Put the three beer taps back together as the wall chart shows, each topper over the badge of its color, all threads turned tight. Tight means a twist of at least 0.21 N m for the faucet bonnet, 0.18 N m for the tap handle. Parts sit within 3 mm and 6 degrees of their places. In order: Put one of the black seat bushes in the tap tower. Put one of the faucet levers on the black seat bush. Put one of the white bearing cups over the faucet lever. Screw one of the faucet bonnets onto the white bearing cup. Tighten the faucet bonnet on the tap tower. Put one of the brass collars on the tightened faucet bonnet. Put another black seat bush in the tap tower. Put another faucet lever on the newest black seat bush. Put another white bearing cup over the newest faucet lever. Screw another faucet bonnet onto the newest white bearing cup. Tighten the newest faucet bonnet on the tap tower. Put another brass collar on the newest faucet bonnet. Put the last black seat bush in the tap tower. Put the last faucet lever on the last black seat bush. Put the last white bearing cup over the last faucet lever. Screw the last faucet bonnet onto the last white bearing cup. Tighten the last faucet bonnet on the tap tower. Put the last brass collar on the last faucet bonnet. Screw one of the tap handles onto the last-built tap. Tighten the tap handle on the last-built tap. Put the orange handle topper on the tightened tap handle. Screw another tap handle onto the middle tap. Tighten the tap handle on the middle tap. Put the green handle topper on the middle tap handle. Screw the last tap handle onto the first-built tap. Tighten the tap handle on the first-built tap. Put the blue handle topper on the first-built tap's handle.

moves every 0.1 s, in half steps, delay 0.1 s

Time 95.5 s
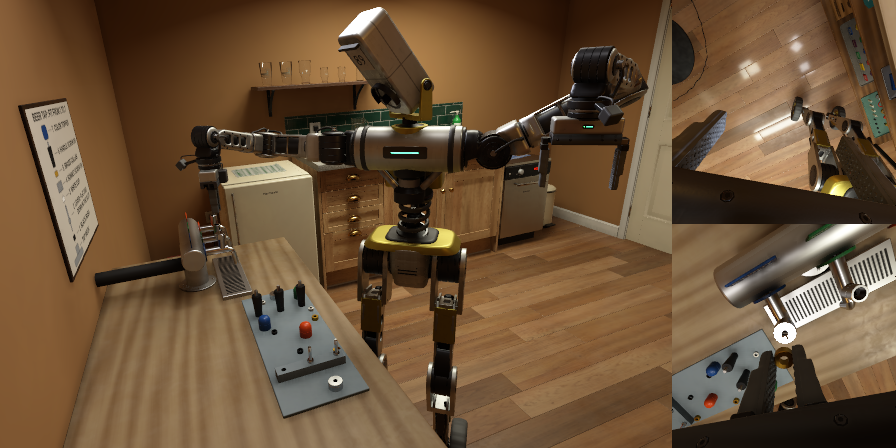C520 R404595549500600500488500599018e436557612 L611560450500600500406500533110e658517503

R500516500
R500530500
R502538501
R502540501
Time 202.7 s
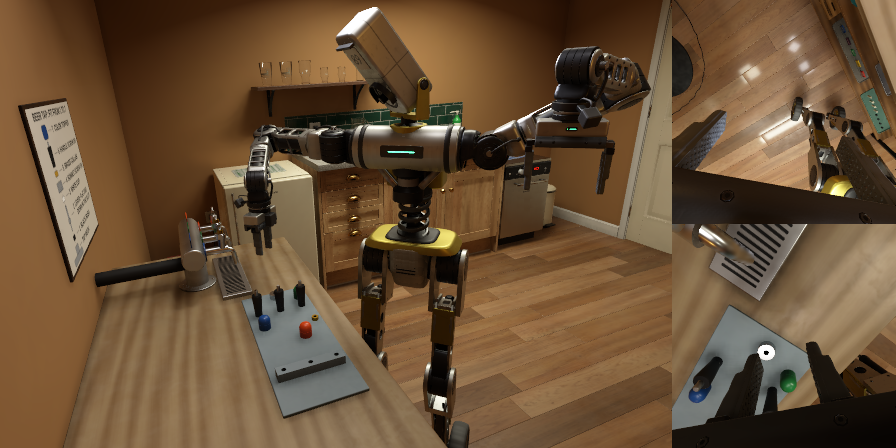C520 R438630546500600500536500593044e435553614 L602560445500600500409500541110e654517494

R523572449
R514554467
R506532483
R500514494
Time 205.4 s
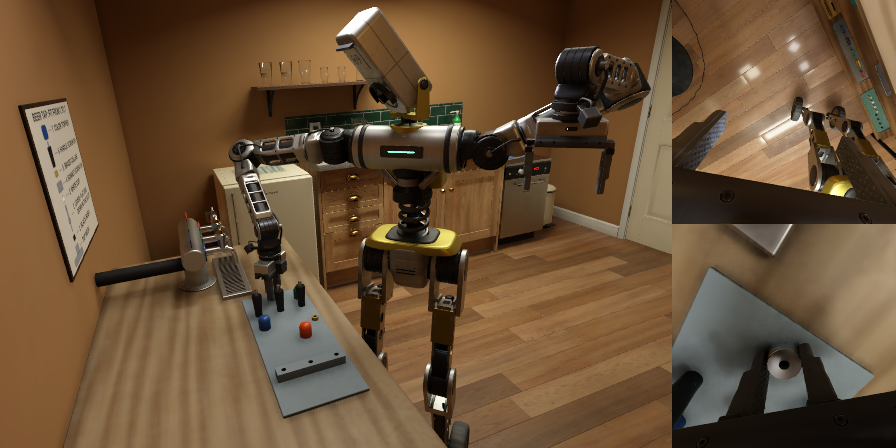C520 R444659533500600500536500593031e423561587 L602560445500600500409500541110e654517494

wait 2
R500486504500498500500
R497468514500496500500
R486444533500494500500
R477424549500494500500
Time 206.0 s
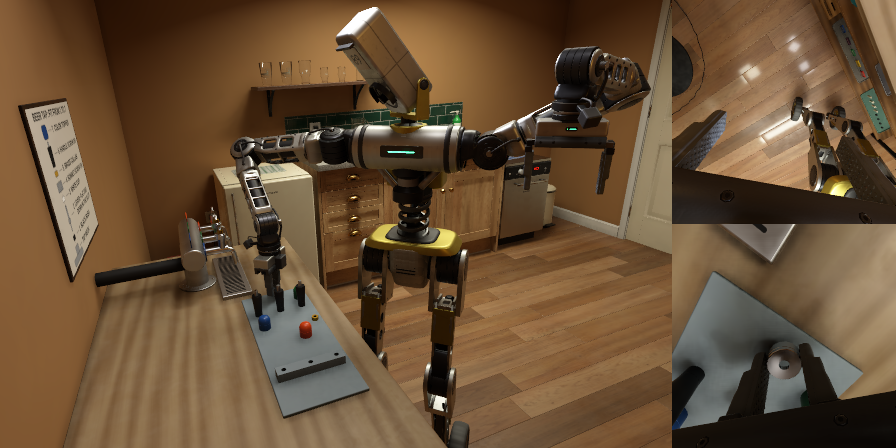C520 R442652537500600500534500594031e425558595 L602560445500600500409500541110e654517494

R469414565500494500500e554470614
R462408573500494500500e573478619
R458408578500494500500e585482609
R454410579500494500500e586482590
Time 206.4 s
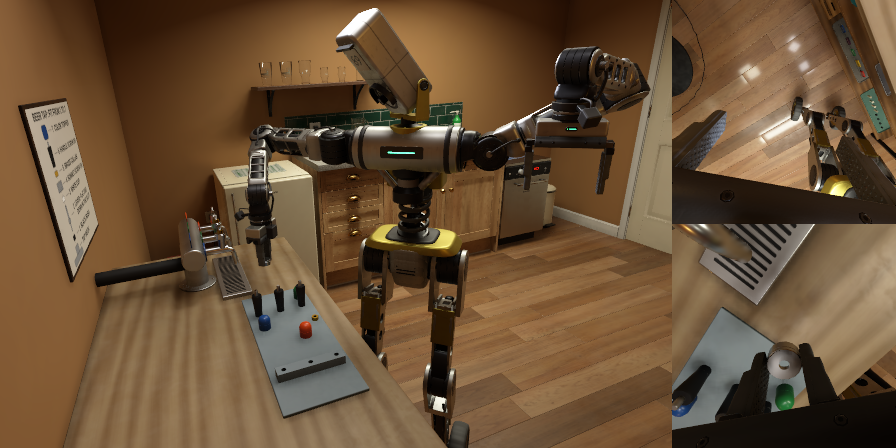C520 R434633552500600499529501596031e440552620 L602560445500600500409500541110e653517494

R447414580503492499500e581486575
R440416580503492499500e571490556
R436422581502494501500e559490541
R431426581502494501500e543494527
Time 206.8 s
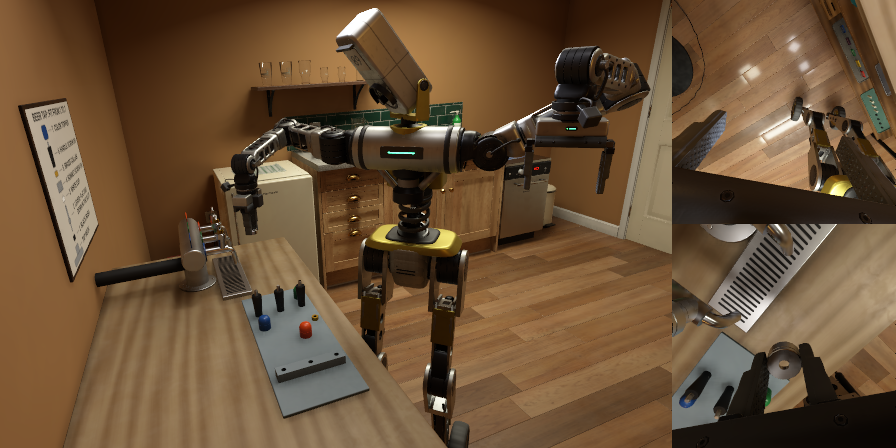C520 R422614570500600500524500597031e456549633 L602560445500600500409500541110e653517494

R426430579500494500500e527492514
R420436577500494500500e507494503
R414444577502494501500e491496495
R410452575502494501500e481492489
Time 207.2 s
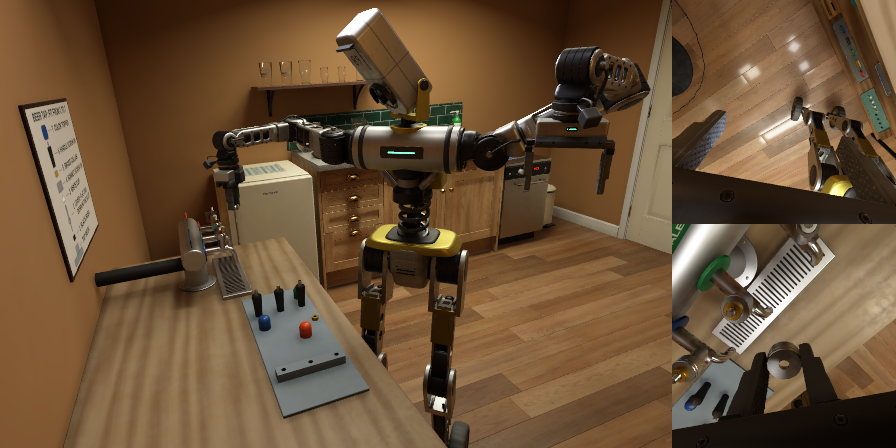C520 R404600587500600500520500598031e458548635 L602559445500600500409500541110e653517494

R411464567502494501500e472496483
R417476557502494501500
R437488538502494501500
R460496521501494503500
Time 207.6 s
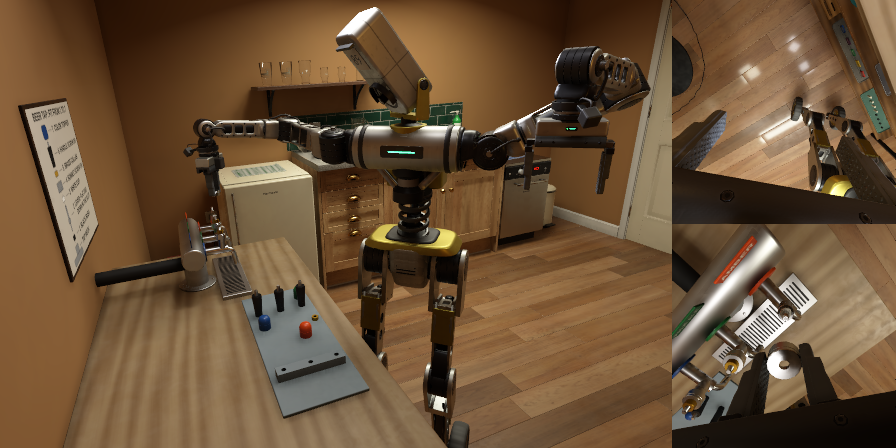C520 R387594600501600499515500599031e452547630 L602560445500600500409500541110e653517494

R480498508501496503500
hold
hold
hold
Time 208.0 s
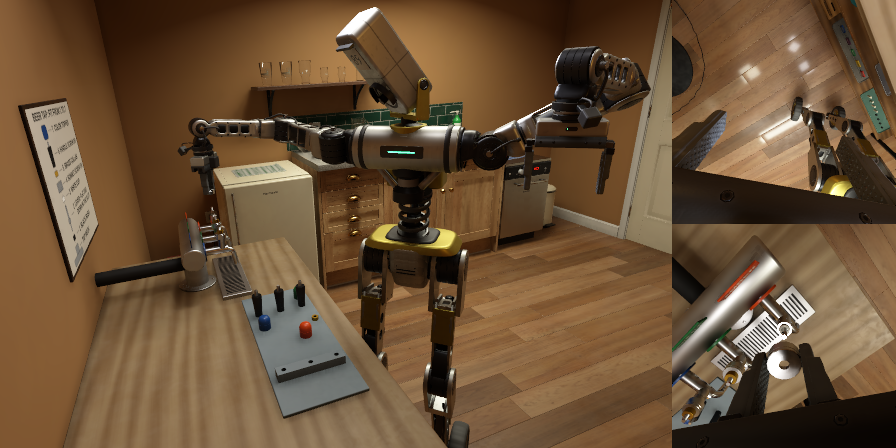C520 R385593600500600500513500599031e450547629 L602560445500600500409500541110e653517494

R500510500
R500520500
R500528500
R500534500
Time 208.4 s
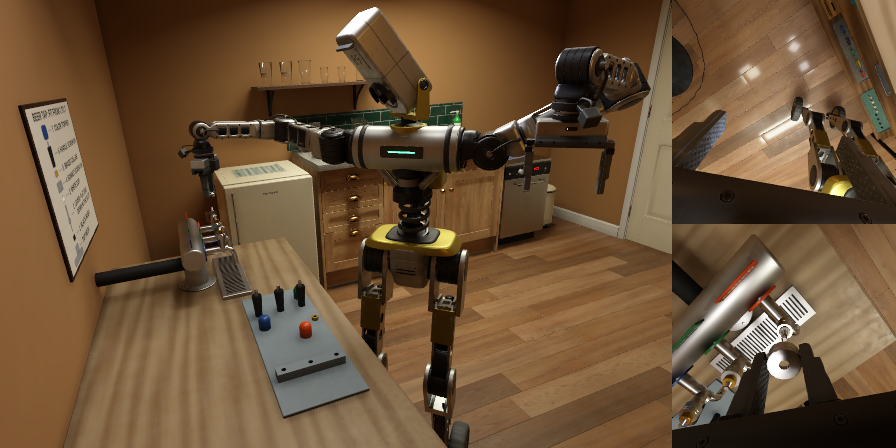C520 R385597601500600500513500599031e451548630 L602560445500600500409500541110e653517494

R500536500
R498538499
R498536499
R500532500e498510499
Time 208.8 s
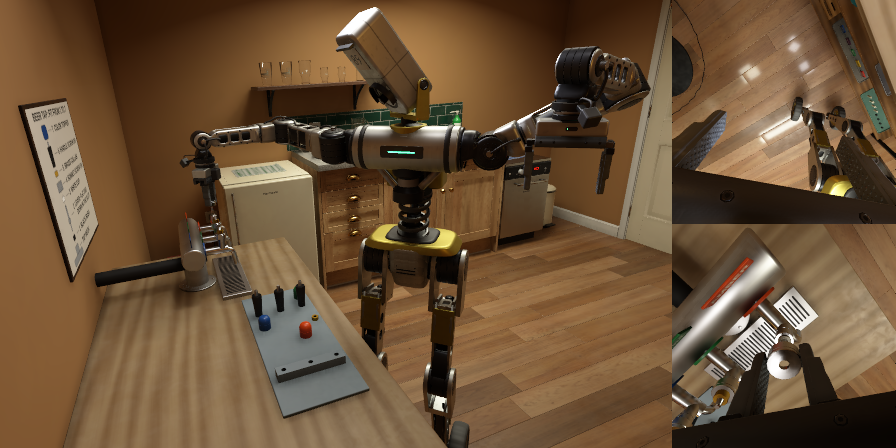C520 R385605601500600500513500599031e451548630 L602560445500600500409500541110e653517494

R500524500e498510499
R500516500e498506499
R500508500e498502499
hold
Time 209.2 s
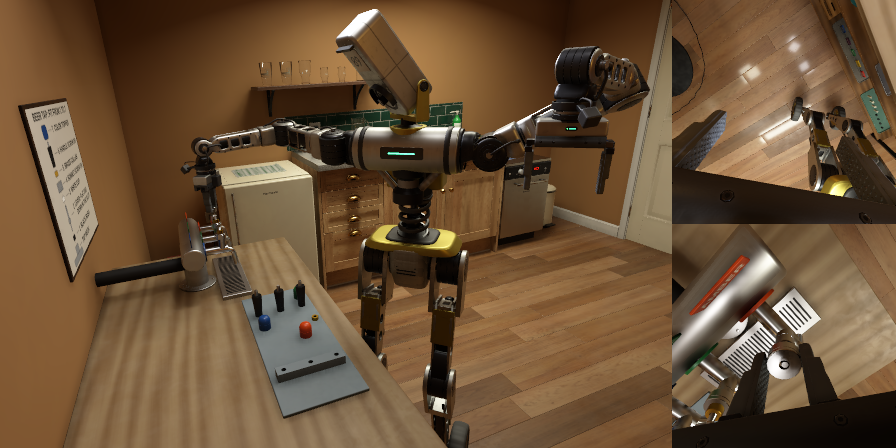C520 R384610600500600500513500599031e450550630 L602559445500600500409500541110e653517494

hold
R501510503
R501518503
R500520500
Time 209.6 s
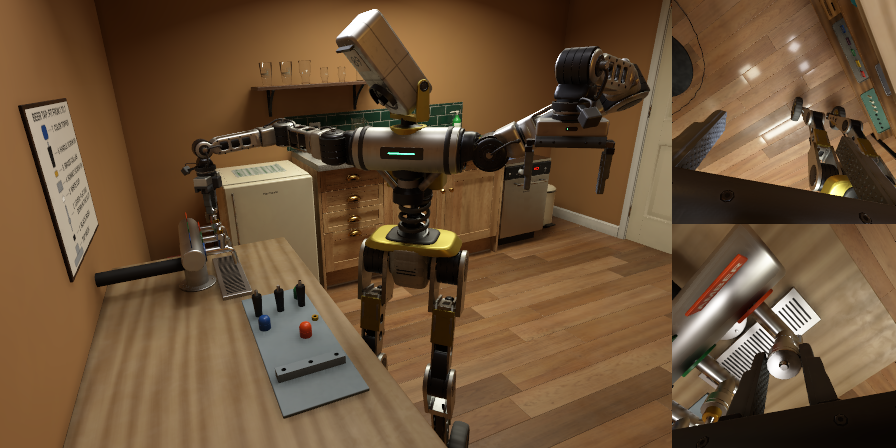C520 R385612601500600500513500599031e451550630 L602560445500600500409500541110e653517494

R500516500
R500510500
hold
hold
hold
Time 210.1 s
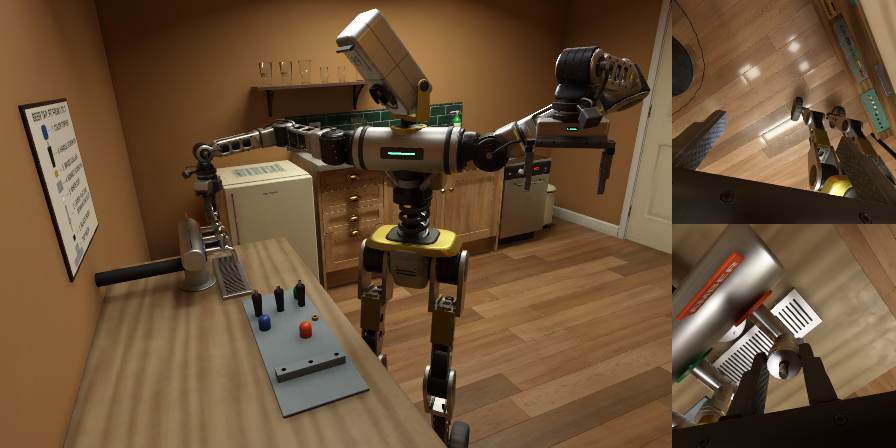C520 R385614601500600500513500599031e450551630 L602560445500600500409500541110e653517494

R500504500500550500500
R500504500500600500500e498500499
R500504500500616500500
R500504500500618500500e498500499
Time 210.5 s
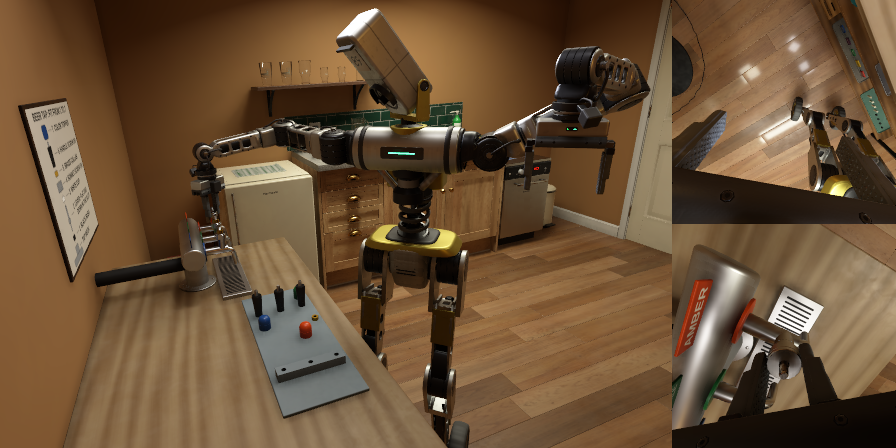C520 R385614601500600500557500582031e450550630 L602560445500600500409500541110e653517494

R500504500500618500500
R500502500500618500500e498500499
R500502500500618500500
R498502499500620500500
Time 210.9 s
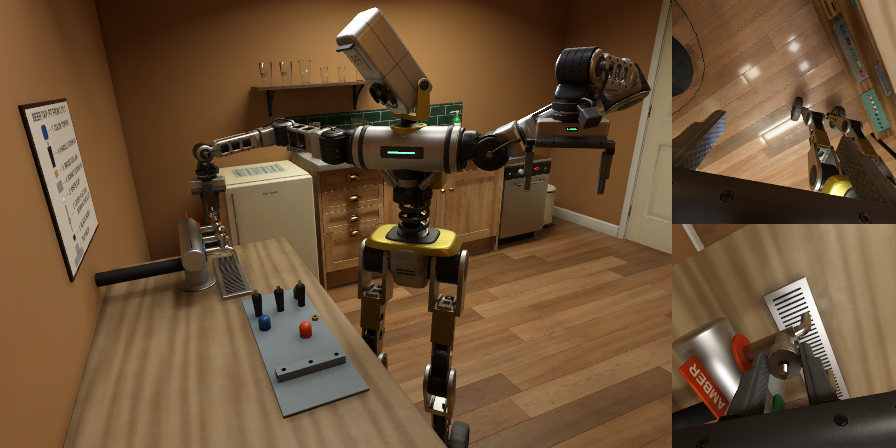C520 R385614601500600500600500496031e450549630 L602560445500600500409500541110e653517494

R498502499500620500500e500500500
R498502499500618500500
R498502499500616500500
R498502499500618500500e502498501
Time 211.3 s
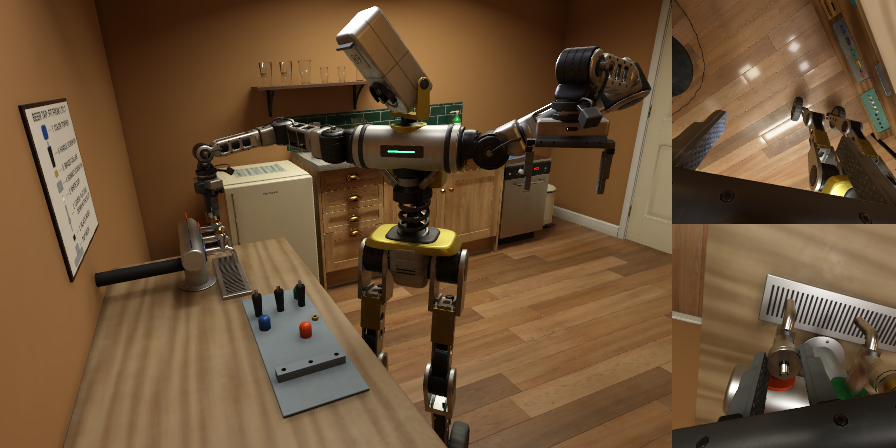C520 R385614601500600500559500419031e450548629 L602560445500600500409500541110e654517494

R497502501500618500500
R497502501500618500500
R497502501500618500500e502498501
R497502501500618500500
